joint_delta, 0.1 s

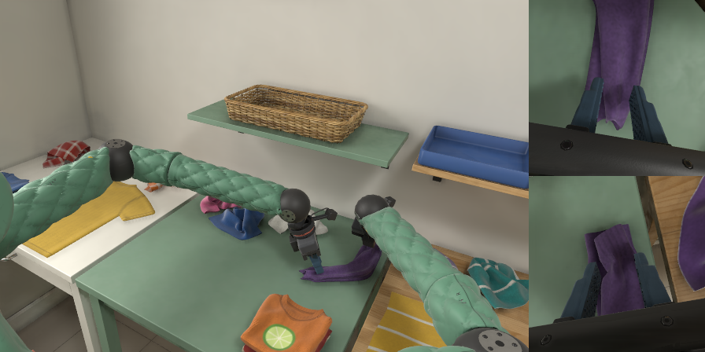R joints 97 53 -102 92 -109 59 47, 960 -377 845, 54 0 -84, -1 -100 0, 38. L joints 95 9 -97 89 85 -63 24, 789 -269 841, 21 -33 -92, -85 -53 0, 30. Torso joints 497. Base. Camera -31 -546 1558, 77 43 -46, 50 -87 3

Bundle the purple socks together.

R508510500520503518498502 L512512504517512490510500 T503
